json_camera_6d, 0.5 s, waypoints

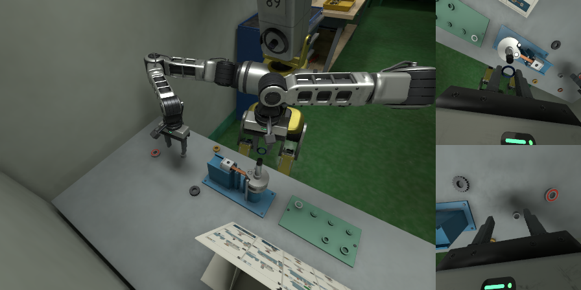R -172 9 848, -5 69 72, -90 -34 26, 63. L 135 12 621, 5 66 75, -94 -21 26, 29. Base. Camera 764, -5 -66 -75
{"right": {"position": [-0.172, 0.009, 0.848], "rotation": [-0.430, 0.640, -0.637, -0.901, -0.344, 0.263], "gripper": 0.063}, "left": {"position": [0.135, 0.012, 0.621], "rotation": [-0.329, 0.719, -0.612, -0.943, -0.213, 0.257], "gripper": 0.029}, "base": [0.000, 0.000, 0.000]}

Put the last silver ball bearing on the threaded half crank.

{"right": {"position": [-0.309, 0.007, 0.964], "rotation": [0.019, 0.746, -0.665, -0.998, 0.053, 0.031], "gripper": 0.063}, "left": {"position": [0.131, 0.023, 0.618], "rotation": [-0.336, 0.717, -0.610, -0.940, -0.218, 0.261], "gripper": 0.024}, "base": [0.000, 0.000, 0.000]}
